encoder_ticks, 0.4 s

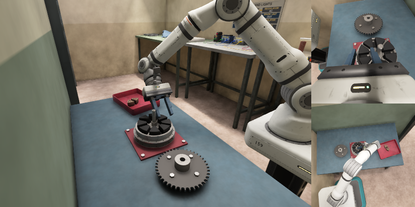R joints 49 40 93 36 86 34, 469 -268 100, 11 76 -64, 99 -14 0, 43. Torso joints 386. Camera 790 213 425, -45 -78 -44, -86 51 -1
2601,2503,3105,2454,3023,2435,43,386

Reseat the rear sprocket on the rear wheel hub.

2600,2408,3252,2539,2926,2473,43,386
